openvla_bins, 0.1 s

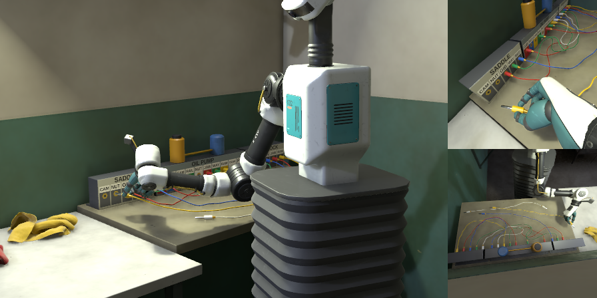R -312 146 2033, -66 66 37, 49 0 87, 3, tips 15 33 124, 16 58 126, 7 44 66, -10 42 59, -21 41 54. Base. Camera 1442, -1 -98 -20

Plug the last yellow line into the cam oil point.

119 130 137 127 141 131 0 128 128 128 128 128 128 128 128 128 128 128 128 128 128 128 128 128 128
